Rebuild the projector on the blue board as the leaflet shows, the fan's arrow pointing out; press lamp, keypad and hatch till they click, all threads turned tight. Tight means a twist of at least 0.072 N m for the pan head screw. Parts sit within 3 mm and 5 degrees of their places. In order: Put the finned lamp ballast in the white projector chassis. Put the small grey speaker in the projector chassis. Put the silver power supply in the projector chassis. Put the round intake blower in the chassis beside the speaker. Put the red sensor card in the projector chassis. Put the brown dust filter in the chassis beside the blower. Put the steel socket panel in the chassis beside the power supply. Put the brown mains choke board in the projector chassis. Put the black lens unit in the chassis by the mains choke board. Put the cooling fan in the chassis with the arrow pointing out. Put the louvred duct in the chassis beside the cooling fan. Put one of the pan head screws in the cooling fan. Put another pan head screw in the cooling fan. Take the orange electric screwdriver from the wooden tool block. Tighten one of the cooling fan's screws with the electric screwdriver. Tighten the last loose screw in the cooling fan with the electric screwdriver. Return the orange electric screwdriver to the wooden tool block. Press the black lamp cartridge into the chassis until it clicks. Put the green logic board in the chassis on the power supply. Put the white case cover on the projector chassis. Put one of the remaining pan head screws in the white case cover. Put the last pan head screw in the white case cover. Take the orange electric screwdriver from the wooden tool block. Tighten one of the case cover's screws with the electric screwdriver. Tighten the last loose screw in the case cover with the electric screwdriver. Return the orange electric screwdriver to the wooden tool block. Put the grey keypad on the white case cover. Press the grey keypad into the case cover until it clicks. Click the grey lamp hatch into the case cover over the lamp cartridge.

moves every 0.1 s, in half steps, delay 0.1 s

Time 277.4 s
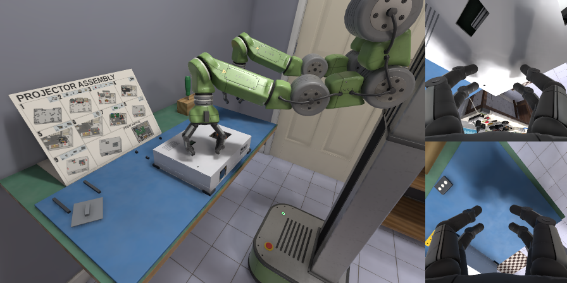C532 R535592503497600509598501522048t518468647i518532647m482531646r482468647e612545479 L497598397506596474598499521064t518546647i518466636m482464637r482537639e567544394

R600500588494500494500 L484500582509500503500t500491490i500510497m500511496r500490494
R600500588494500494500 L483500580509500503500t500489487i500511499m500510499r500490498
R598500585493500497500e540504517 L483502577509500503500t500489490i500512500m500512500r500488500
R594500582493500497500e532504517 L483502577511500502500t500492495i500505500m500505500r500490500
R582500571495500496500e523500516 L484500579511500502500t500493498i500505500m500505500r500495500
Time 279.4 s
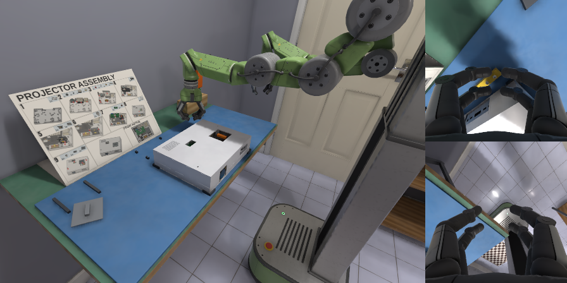C532 R572592535500600500598500522048t518468647i518532647m482531646r482468647e628544485 L481610468500600500598500521014t518515630i518485630m482485631r482515631e542539422

L501514497
hold
L502500499500500500500
Re498512501
hold
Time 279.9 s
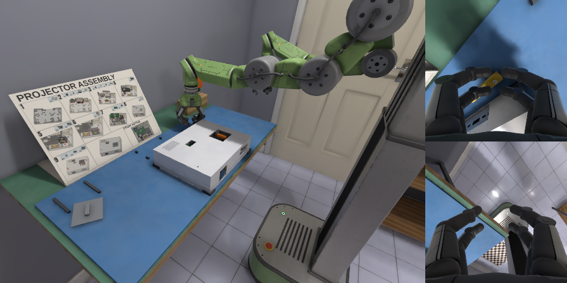C532 R572592535500600500598500522048t518468647i518532647m482531646r482468647e628544485 L481613468500600500598500521014t518515630i518485630m482485631r482515631e542539423

hold
hold
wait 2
R500498496 L501498497
L500498496
hold
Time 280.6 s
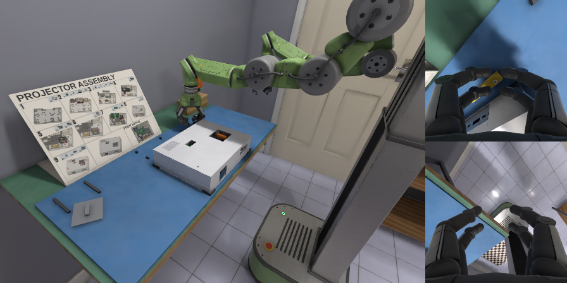C532 R571592535501600500598500522048t518468647i518532647m482531646r482468647e628544485 L480613468500600500598500521014t518515630i518485630m482485631r482515631e542539422

hold
hold
L502502499
L502506499
L502510499
L503514498
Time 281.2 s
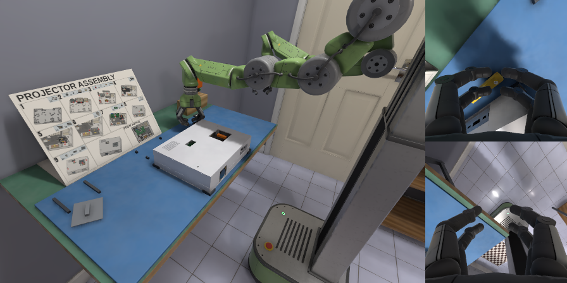C532 R571592535500600500598500522048t518468647i518532647m482531646r482468647e628544485 L480614468500600500598500521014t518515630i518485630m482485631r482515631e542540423

L503516498
L502514499
L502510499
L502506499
hold
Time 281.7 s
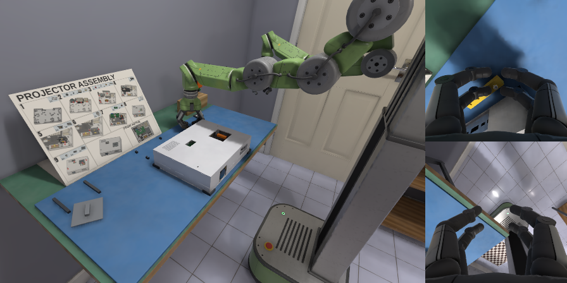C532 R571592535500600500598500522048t518468647i518532647m482531646r482468647e628544485 L480618468500600500598500521014t518515630i518485630m482485631r482515631e542541423

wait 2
Lt500494500i500505500m500505500r500495500
hold
Lt500495500i500505500m500505500r500495500
Lt500497500i500505500m500505500r500495500
Lt500497500i500505500m500505500r500495500
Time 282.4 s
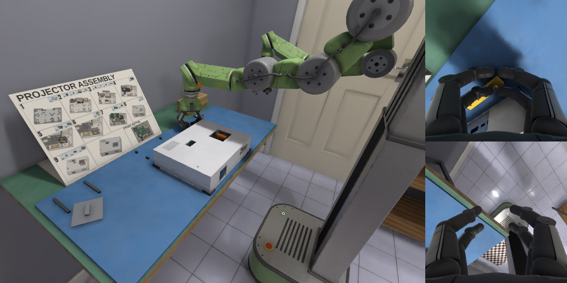C532 R571592535500600500598500522048t518468647i518532647m482531646r482468647e628544485 L480618468500600500598500521003t518509630i518490630m482490631r482510631e542541423

Lt500497500i500505500m500501500r500499500
Li500501500m500502499r500498499
Lt500500499i500501499m500504498r500496498
Li500501498m500504498r500496498
hold
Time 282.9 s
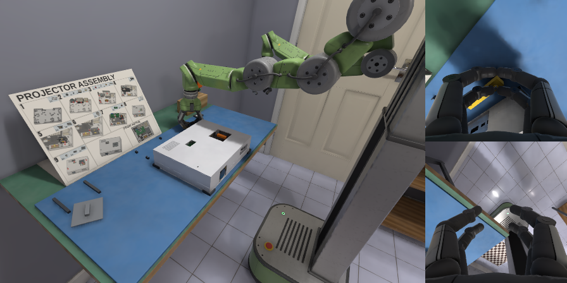C532 R571592535500600500598500522048t518468647i518532647m482531646r482468647e628544485 L480618468500600500598500521000t518508630i518494630m482490632r482510632e542541423

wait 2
L502498499
hold
L502494499
L502488499
L502482499
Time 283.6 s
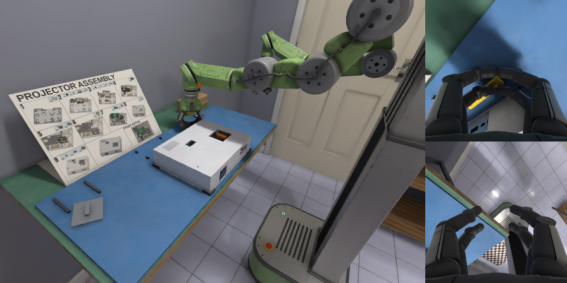C532 R571592535500600500598500522048t518468647i518532647m482531646r482468647e628544485 L480617468500600500598500521000t518508630i518494630m482490632r482510632e542540423

L501478497
L502480496
L502482499
L502488499
hold
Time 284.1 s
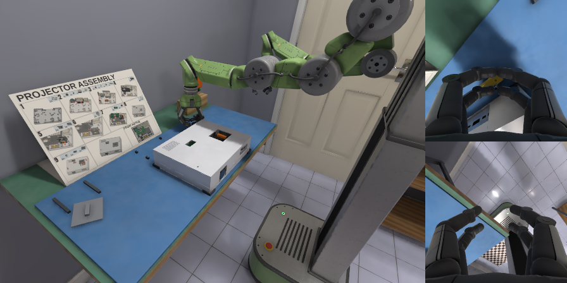C532 R571592535500600500598500522048t518468647i518532647m482531646r482468647e628544485 L480613468500600500598500521000t518508630i518494630m482490632r482510632e542539422

hold
hold
L502486499
L502474496
L505458485
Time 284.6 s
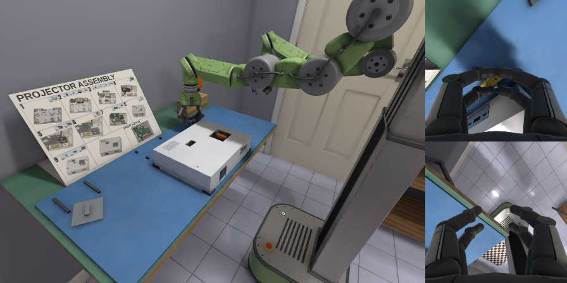C532 R571592535501600500598500522048t518468647i518532647m482531646r482468647e628544485 L480610468500600500598500521000t518508630i518494630m482490632r482510632e543538422

L505446471e511496481
L510448449e518506469
Re497508502 L513460428
L513476413
L513488406
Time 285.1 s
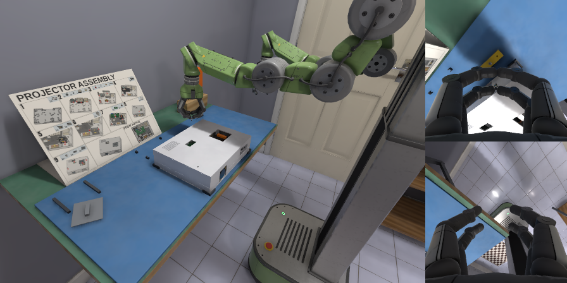C532 R571592535500600499598500522048t518468647i518532647m482531646r482468647e628545485 L483598451499600501598500521000t518508630i518494630m482490632r482510632e549540412

L514498403
L515504402
L516504404
L515500402
L515500402
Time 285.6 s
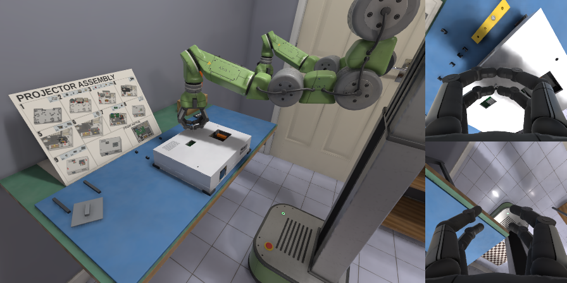C532 R571592535500600499598500522048t518468647i518532647m482531646r482468647e628545485 L486599428500600501598500521000t518508630i518494630m482490632r482510632e558545399

L516500404
L516500404
L514498403
L515498405
L515500405
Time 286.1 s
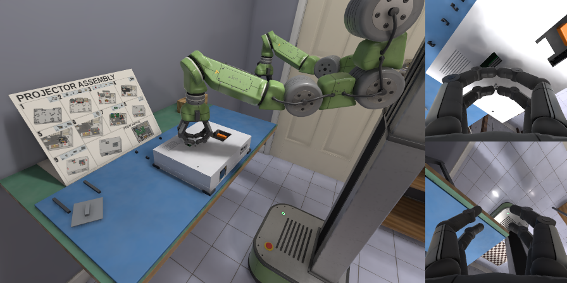C532 R571592535500600500598500522048t518468647i518532647m482531646r482468647e628545485 L490598402500600501598500521000t518508630i518494630m482490632r482510632e565547390

L514500408
L513498418498500501500
L510498439
L508500461
L504498481
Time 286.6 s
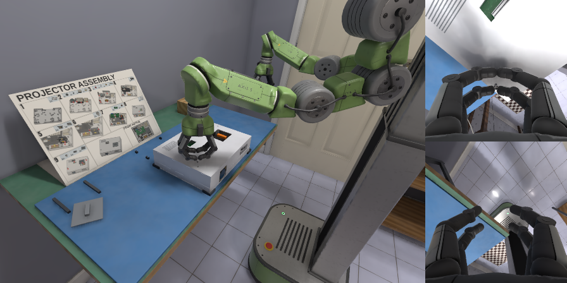C532 R571592535500600500598500522048t518468647i518532647m482531646r482468647e628545485 L492599383500600501598500521000t518508630i518494630m482490632r482510632e569548386

hold
hold
hold
hold
L503502501
L504506502
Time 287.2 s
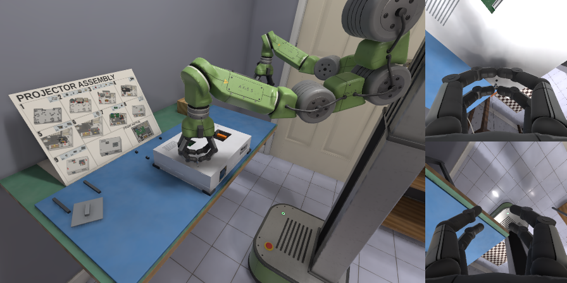C532 R571592535501600500598500522048t518468647i518532647m482531646r482468647e628545485 L492599383500600500598500521000t518508630i518494630m482490632r482510632e569548385

Re498498501 L502508503e498512501
L502508503
hold
L503504501
R502500499 L503504498
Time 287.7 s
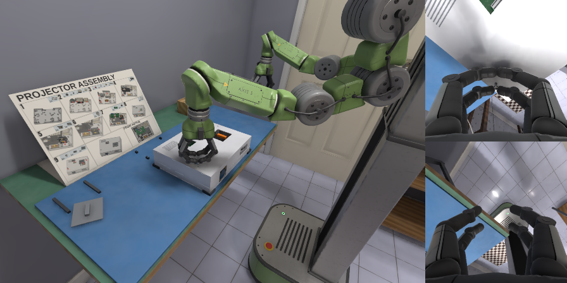C532 R571592535500600500598500522048t518468647i518532647m482531646r482468647e628545485 L493601383500600500598500521000t518508630i518494630m482490632r482510632e569550386

L503502498
L502502499
L502504499
hold
L502502499
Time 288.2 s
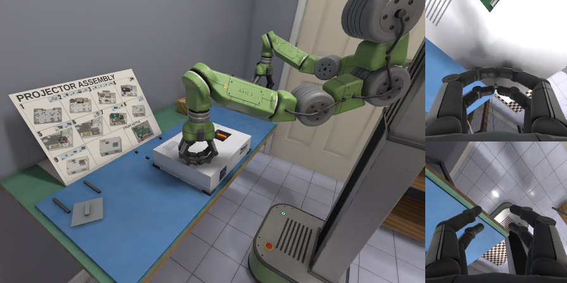C532 R571592535501600500598500522048t518468647i518532647m482531646r482468647e628545485 L493602383500600500598500521000t518508630i518494630m482490632r482510632e569550386

hold
L502502499
hold
hold
L503500501499500498500
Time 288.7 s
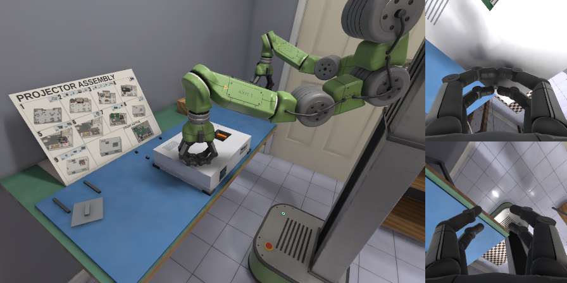C532 R571592535501600500598500522048t518468647i518532647m482531646r482468647e628545485 L493603383500600500598500521000t518508630i518494630m482490632r482509632e569551385

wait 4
L503500501
hold
L504500502
hold
Lr500497498
L503500501
Lt500501500i500500499m500504498r500498498
Lt500504500i500496500m500500498r500502499
Lt500507501i500492501m500496499r500506500
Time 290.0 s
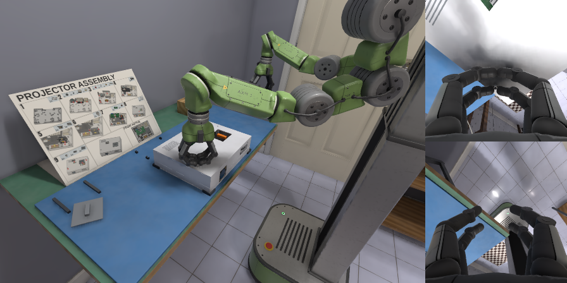C532 R571592535501600500598500522048t518468647i518532647m482531646r482468647e628545485 L493603383501600500598500521000t518508630i518493630m482489632r482509631e569550386

Lt500507500i500491501m500495499r500507500
Lm500495500
Lt500502500
hold
hold
